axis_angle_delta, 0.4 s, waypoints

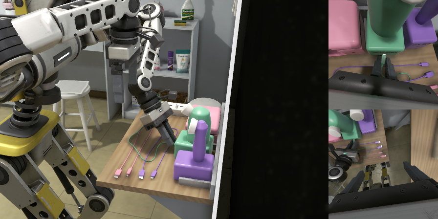R 365 -174 1106, 0 0 -100, 0 -100 0, 110. L 460 -3 856, 55 -19 -81, -34 -94 -1, 12. Base. Camera 590 -914 1438, -15 88 -45, 98 18 2

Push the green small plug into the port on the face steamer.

right position: 0.0 0.0 0.0
left position: 0.1 -0.3 0.2; rotation: 0.15 0.42 0.89 8.9; gripper: 0.0
base: 0.0 0.0 0.0
